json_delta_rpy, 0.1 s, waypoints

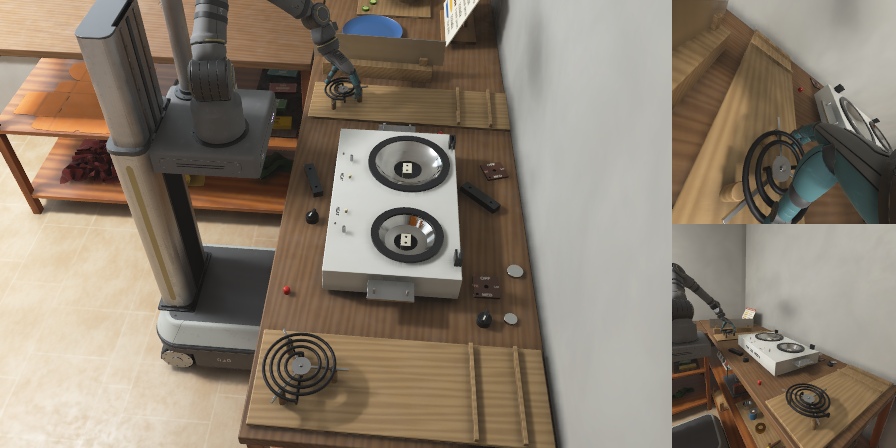R 361 265 59, -8 5 -100, 83 -55 -9, 81, tips -4 -7 101, 17 98 100, 3 93 104. Base. Camera 481 -1247 1140, -6 67 -74, 100 9 0

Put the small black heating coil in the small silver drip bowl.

{"arm": {"position": {"x": 0.3, "y": -0.8, "z": -2.4}, "rotation": {"roll": 0.8, "pitch": 1.5, "yaw": 0.0}, "grip": 0.92, "thumb": {"thumb_x": 1.6, "thumb_y": 2.7, "thumb_z": 1.0}, "index": {"index_x": -1.0, "index_y": -3.1, "index_z": 1.1}, "middle": {"middle_x": 0.0, "middle_y": -2.7, "middle_z": 1.1}}, "base": {"forward": 0.0, "left": 0.1, "turn_left": 0.0}}
